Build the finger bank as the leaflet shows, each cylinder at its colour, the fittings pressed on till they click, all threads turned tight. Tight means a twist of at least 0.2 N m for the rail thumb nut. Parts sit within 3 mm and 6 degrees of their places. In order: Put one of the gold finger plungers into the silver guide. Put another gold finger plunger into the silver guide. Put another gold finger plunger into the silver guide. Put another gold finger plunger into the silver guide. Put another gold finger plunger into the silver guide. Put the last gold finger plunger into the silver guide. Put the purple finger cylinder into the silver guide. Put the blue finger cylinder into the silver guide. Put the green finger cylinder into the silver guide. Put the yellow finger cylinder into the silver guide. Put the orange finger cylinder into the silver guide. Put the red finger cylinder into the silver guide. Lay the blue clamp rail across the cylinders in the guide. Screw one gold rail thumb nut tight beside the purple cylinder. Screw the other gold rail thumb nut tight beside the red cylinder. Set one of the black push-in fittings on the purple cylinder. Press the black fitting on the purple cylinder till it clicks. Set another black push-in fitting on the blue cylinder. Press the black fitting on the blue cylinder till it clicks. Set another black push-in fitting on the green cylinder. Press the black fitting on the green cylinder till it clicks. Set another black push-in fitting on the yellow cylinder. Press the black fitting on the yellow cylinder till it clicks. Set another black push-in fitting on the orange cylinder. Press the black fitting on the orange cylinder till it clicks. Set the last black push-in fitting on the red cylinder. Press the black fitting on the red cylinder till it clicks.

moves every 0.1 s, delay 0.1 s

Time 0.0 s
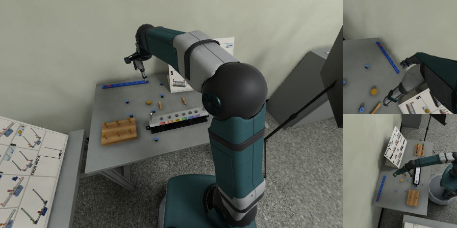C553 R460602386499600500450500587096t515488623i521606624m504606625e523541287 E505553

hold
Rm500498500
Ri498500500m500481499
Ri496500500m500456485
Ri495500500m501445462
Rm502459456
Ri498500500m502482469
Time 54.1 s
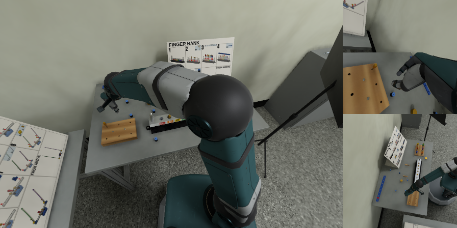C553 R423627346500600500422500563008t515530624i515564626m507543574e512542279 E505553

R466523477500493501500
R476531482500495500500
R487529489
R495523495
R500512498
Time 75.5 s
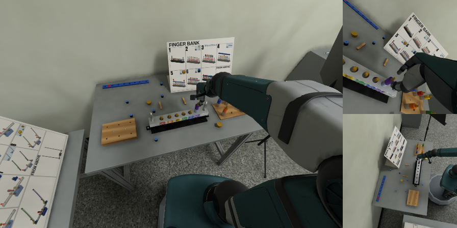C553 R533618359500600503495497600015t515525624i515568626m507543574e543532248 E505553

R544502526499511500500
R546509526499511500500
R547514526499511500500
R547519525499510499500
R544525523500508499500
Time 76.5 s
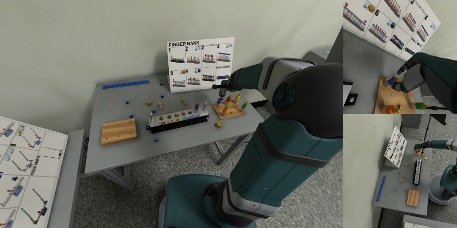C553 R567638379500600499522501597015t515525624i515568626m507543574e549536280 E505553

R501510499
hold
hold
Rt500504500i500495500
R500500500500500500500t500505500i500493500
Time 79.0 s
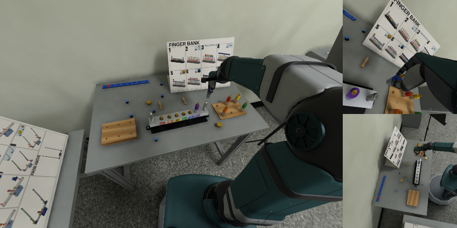C553 R543615372501600502503498600007t516531624i516560626m507545563e543532260 E505553

R460476475501491501500
R461485471501490501500
R462496468500490500500
R470514473500492501500
R480530481500495501500
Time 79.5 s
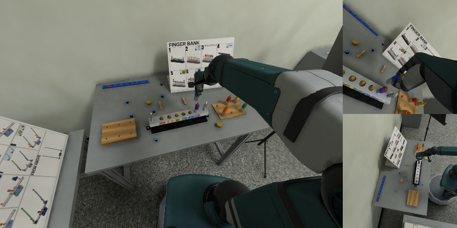C553 R525611358500600504486496599007t516531624i516560626m507545563e544532245 E505553

R489531489
R494522495
R497514498
R499510500
R499505500
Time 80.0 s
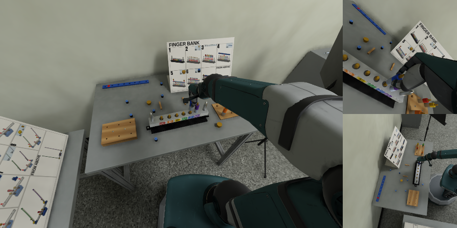C553 R522622355499600503484497599007t516531624i516560626m507545563e544532247 E505553

hold
R500500500
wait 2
R501501500
R501504500
R501505500
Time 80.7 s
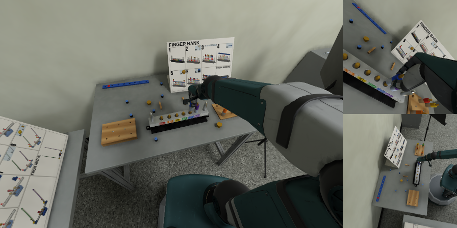C553 R522623355499600503484497599007t516531624i516560626m507545563e544532248 E505553

R501505500
R500505500
R499505500
R499505500
R499505500500499500500
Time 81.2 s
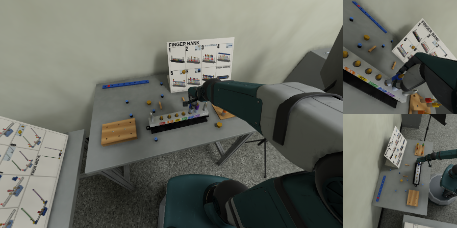C553 R522626355499600503484497599007t516531624i516560626m507545563e543532249 E505553

R500505500
R500505500
R500505500500500500500
R500505500
R500505500
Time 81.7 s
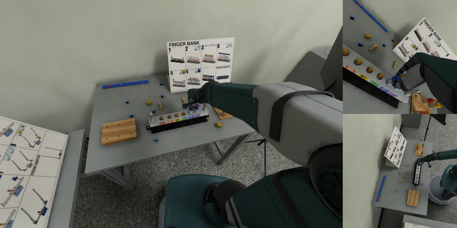C553 R522629356500600503483497599006t516531624i516560626m507545563e543532251 E505553

R500507500t500512496
R500500500
hold
hold
hold
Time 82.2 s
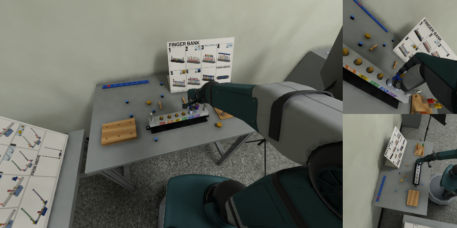C553 R522629356500600503483497599006t516531624i516560626m507545563e543532251 E505553

hold
hold
R501496499
R501492499
hold
R500497501
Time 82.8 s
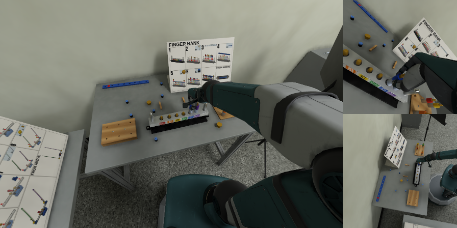C553 R522627355500600503483497599006t516531624i516560626m507545563e543532250 E505553

hold
hold
R500500500
R498502500
R497503500
R498504500
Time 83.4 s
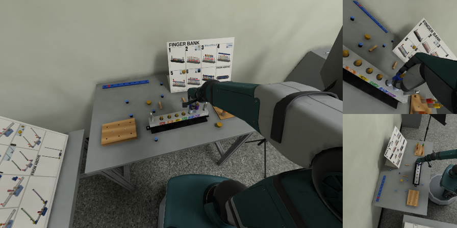C553 R522627355499600503483497599006t516531624i516560626m507545563e543532250 E505553

R499505500
R500505500500500500500
R500505500
R500506500
R500505500
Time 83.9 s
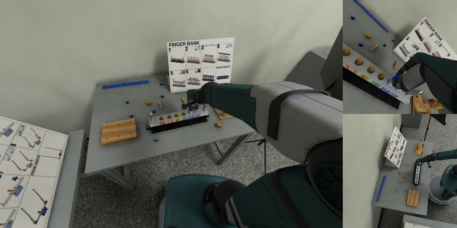C553 R521630356499600503483497599006t515531624i516560626m507545563e543532252 E505553

R500503500
hold
hold
Rt501509498i502490497
Rt500503499i500497499
Rt500499500i500501500
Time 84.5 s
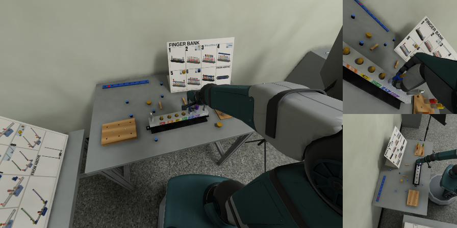C553 R521631356499600503483497599007t515531624i516560626m507545563e543532253 E505553

Rt500497500i499503500
Rt500495500i500505500
Rt500494500i500508499m500500502
Rt500498500i500505499m500499507
Ri500502500m500499505
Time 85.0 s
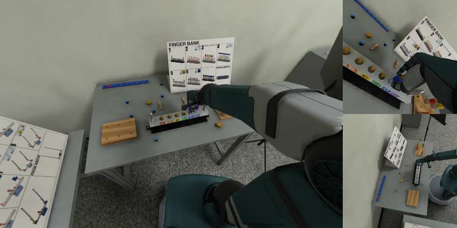C553 R521631355499600503483497599016t515525624i515567625m507545564e543532253 E505553

R500499500m499500506
R500493500m499500502
R501485500m500500502
R503473500m500500502
R509467501500502500500
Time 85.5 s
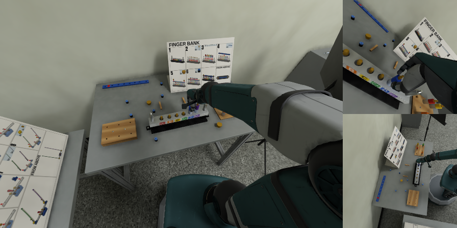C553 R522627355500600503483497599015t515525624i515568626m506544571e544532249 E505553

R526475505500507500500m500500502
R543489508499512500500m500500502
R552499510499514500500m500500502
R555502510499514500500
R555504509499514499500
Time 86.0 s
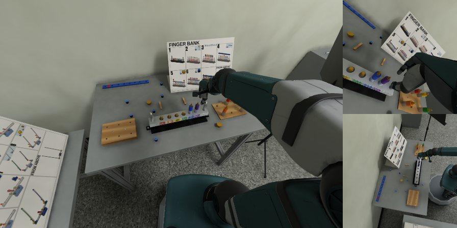C553 R539618359500600503501497600015t515525624i515568626m506543574e543532248 E505553

R556505509500514499500
R557505509500514499500
R557505509499513499500
R557506509499513499500
R557507508500512499500
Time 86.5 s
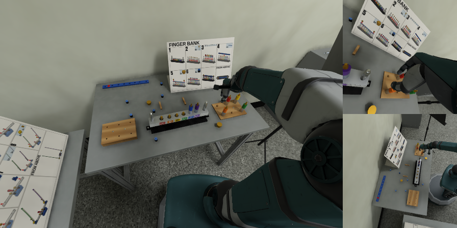C553 R567620364500600501525499597015t515525624i515568626m506543574e544532258 E505553

R557509507500512499500
R556511508500511500500
R555515508500510500500
R550520507500509499500
R535531504500506499500
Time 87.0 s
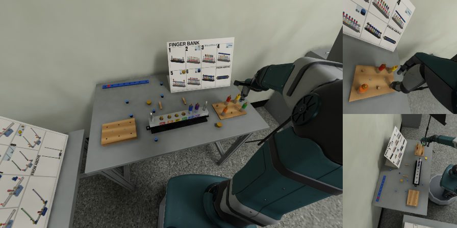C553 R594626369500600500544500590015t515525624i515568626m506543574e551534271 E505553

R519540501
R508536499
R503525498
R501512499
hold
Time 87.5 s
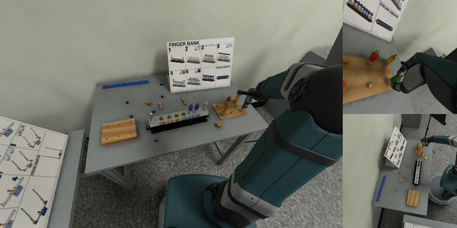C553 R601642369500600500547500588015t515525624i515568626m506543574e557537280 E505553

R500501500
hold
Rt500504501i500495500
hold
Rt500504500i500494500
Rt500505500i500494500
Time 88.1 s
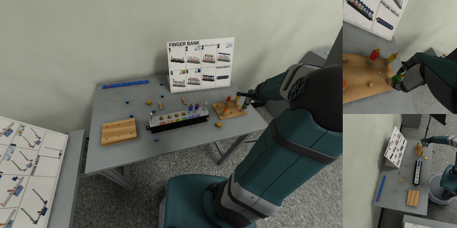C553 R601642369500600500547500588010t515528625i515564626m506543574e557537280 E505553

Rt500505500i501494500
Rt500501499i500498499
Rt500506498i501493498m500500499
Rt501511497i502489496m500500497
Rt501514496i502487495
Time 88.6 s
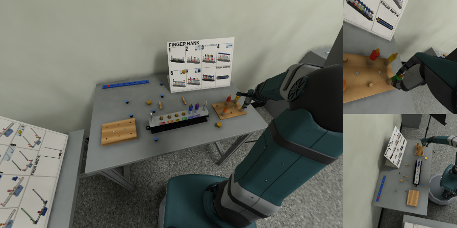C553 R601642369500600500547500588007t515530624i516561626m506544574e557537280 E505553

Rm500500497
R500499499t501514496i502487496m500500497
R500492499m500500497
R500483500m500500497
R498473500
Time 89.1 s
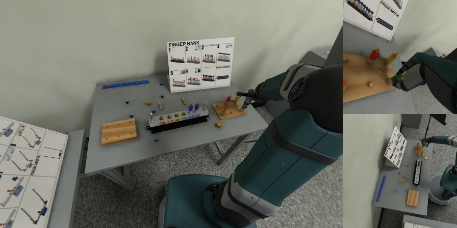C553 R601640369501600500547500588006t515531624i516560626m506544569e556536278 E505553

R495465499m500500497
R483461497500497500500
R470462495500495500500t502514496m500500497
R459469493500493500500
R452477491500491500500m500501498
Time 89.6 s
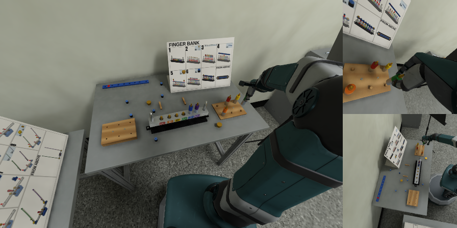C553 R592622368501600501543499590006t515531624i516560626m507544565e548533265 E505553

R448482491500489500500
R446485491500489500500
R446486492500488500500
R445487492500488501500
R444486491500487501500
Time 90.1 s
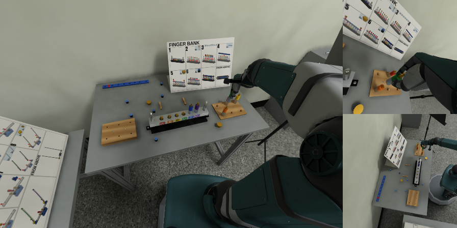C553 R566613362501600502523498597006t515531624i516560626m507545564e542532250 E505553

R444486491500486501500
R444486491500486501500
R444487491500486501500
R443487491500485501500
R443489491500485501500
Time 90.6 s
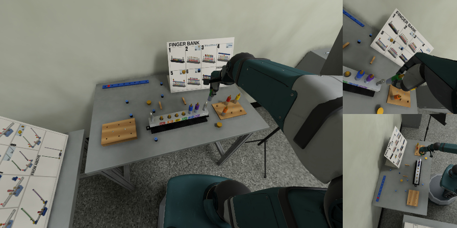C553 R539605357501600502499498600006t515531624i516560626m507545564e543533241 E505553

R445499491500486501500
R449513491500487501500
R461530493500490501500
R474540495500494501500
R485537497500497501500
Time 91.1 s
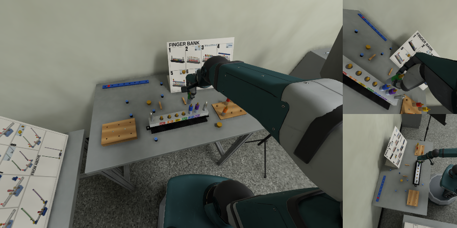C553 R516612354500600503477497597006t515531624i516560626m507545564e545532244 E505553

R492526499
R497516499
R499510499
Rt503514496m500500499
R499501500
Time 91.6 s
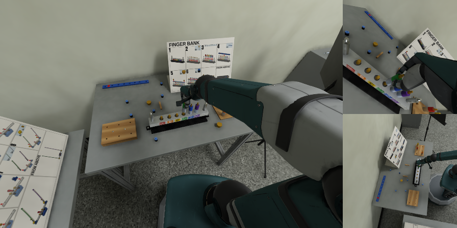C553 R513622353499600503475497597006t515531624i516560626m507545564e544532248 E505553

hold
R500500500
hold
R501502500
R501504501501500500500
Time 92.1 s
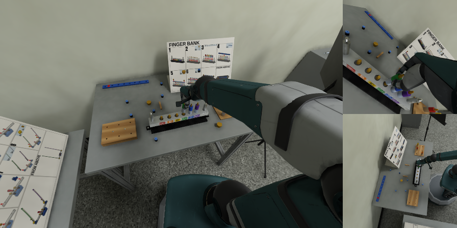C553 R513622353499600503475497597006t516531624i516560626m507545563e544532248 E505553

R501505501
R501505500
R501505499
R501505500
R500505500
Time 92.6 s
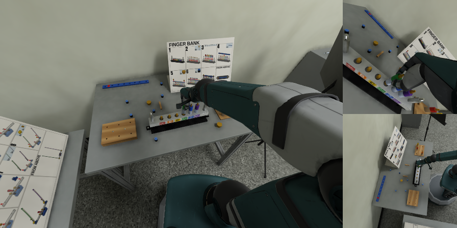C553 R514625353499600503475496597006t516531624i516560626m507545563e544532249 E505553

R500505500
R500505500
R500505500
R500505500
R500505500
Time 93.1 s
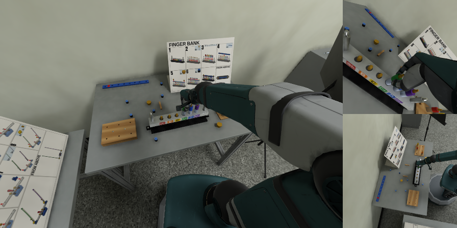C553 R514628353499600504475496597006t516531624i516560626m507545563e544532251 E505553

R500506500
R500505500
hold
hold
Rt501510497i501490497
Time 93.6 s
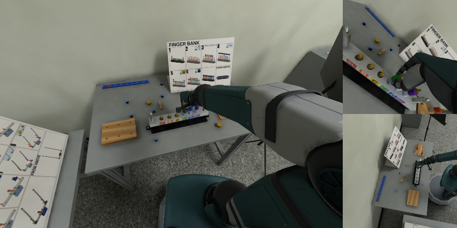C553 R514630353499600503475496597006t516531624i516560626m507545563e543532252 E505553

R500501500t500504499i500497499
Rt500499500i500501500
Rt500497500i500503500
Rt500495500i500504500
Rt500494500i500507500m500499505
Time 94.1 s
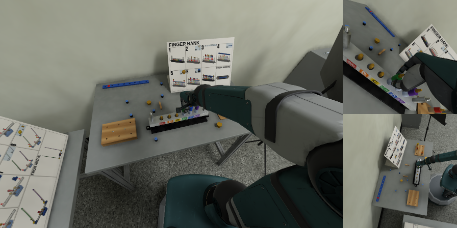C553 R514630353499600503475496597010t516529624i516563626m507545563e543532252 E505553

Rt499497500i499505500m500499504
Rm500499508
R500498500t499501500m500500506
R500492500m500500505
R501485500
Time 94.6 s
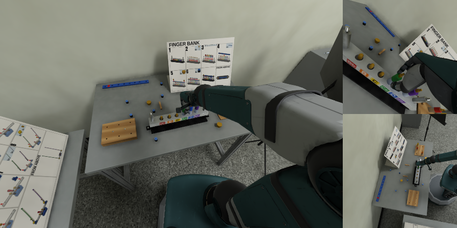C553 R514630353499600503475497597016t515525624i515569626m507544571e543532251 E505553

R502473500m499500502
R505465502499502500500
R521470509499506500500m500500502
R538483516499511500500m500500501
R547493519500513500500
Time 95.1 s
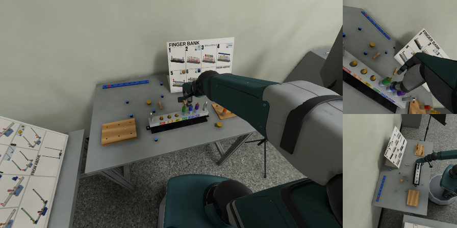C553 R520616356499600503481497598015t515526624i515569626m506543574e544532246 E505553

R550499519500513500500
R552503520500513499500
R553505521499513499500
R553506520499513500500
R553507519500512500500
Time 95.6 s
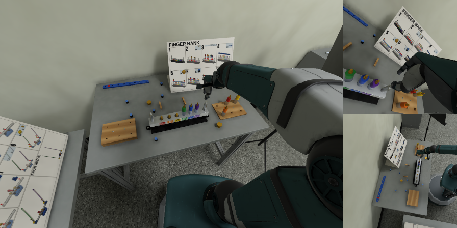C553 R544616366500600501505499600015t515526624i515569626m506543574e543532255 E505553

R553508519500511499500
R553508519500511499500
R553509519500510499500
R553510519500510499500
R552512519500510500500
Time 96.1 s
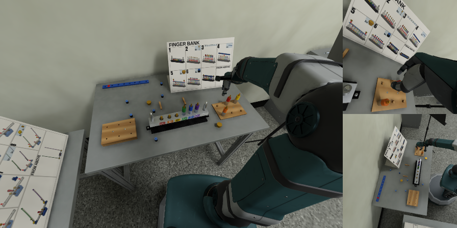C553 R570620376500600500525500597015t515526624i515569626m506543574e547533270 E505553

R551514518500509500500
R550517517500508499500
R546522516500507499500
R532532511
R516539505501502499500
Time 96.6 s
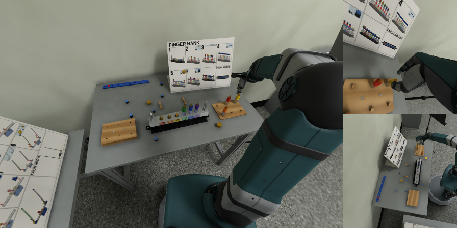C553 R594629386499600499539501592015t515526624i515569626m506543574e556539286 E505553

R506535500
R503525499
R501513499500500500500
hold
hold
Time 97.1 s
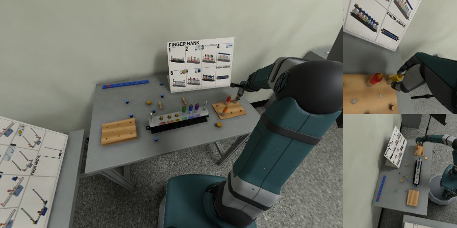C553 R596642386500600500540500592015t515526624i515569626m506543574e559542290 E505553

hold
R501500501t500505500i500493500
hold
Rt500505500i501493500
Rt500504500i501493500
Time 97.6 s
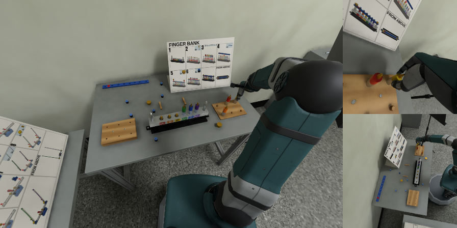C553 R597642386500600500540500592008t515530625i515563626m506543574e559542291 E505553

Rt500501500i500496499
Rt501506498i501492497m500500499
Rt501511497i502488496m500500497
R500499500t501515495i502487495
R500492500i502488496m500500497
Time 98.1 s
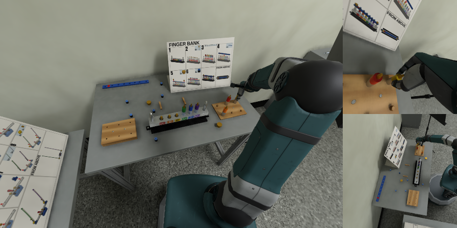C553 R597642386500600500540500592006t515530624i516560625m506544572e559542291 E505553

R500483500i502487496m500500497
R498473500m500500497
R494467502500499500500m500500497
R482465505500496500500
R468467509500493500500t502513496i502486495m500500497
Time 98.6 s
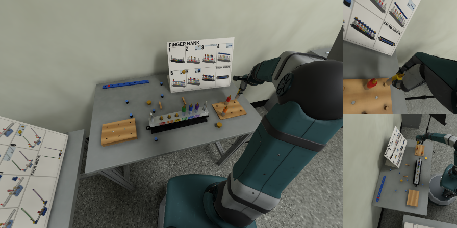C553 R593628387500600500538500593006t515531624i516560626m506544568e555539285 E505553

R456475510500491500500
R450483509500490500500m500500497
R447489507500490500500
R445491504501490500500m500501498
R445493500501489500500
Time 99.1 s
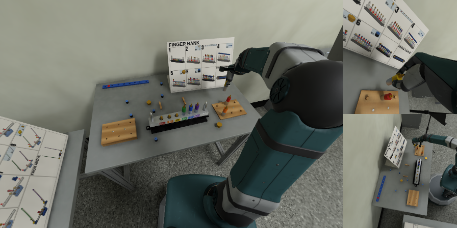C553 R568619391501600501520499598006t515531624i516560626m506544564e548536280 E505553

R445493496500489500500
R445493492500490501500
R445492488501490501500
R447493482501489501500
R449493477500489500500
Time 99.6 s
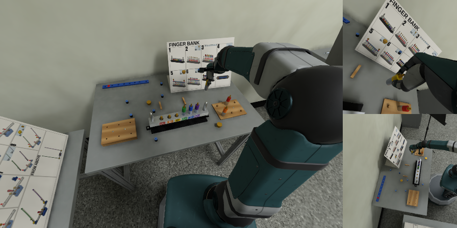C553 R541615386501600502501498600006t515531624i516560626m506545564e543534272 E505553

R451493473500490501500
R453492470500490501500
R456492466500490500500
R459494463500489500500
R461497460500489501500
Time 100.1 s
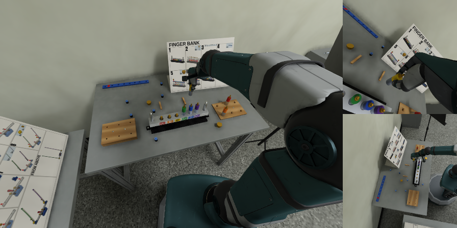C553 R519612369500600503482497598006t515531624i516560626m506545564e542532258 E505553

R463501458500490501500
R469511460500491501500
R475520466499492501500t503513497m500500499
R484523478499495500500
R491520489
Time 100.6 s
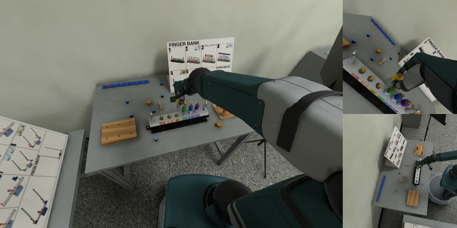C553 R505618352499600503467497594007t516531624i516560626m506545563e545532247 E505553

R496515496500499500500
R498509499
R499504499
hold
hold
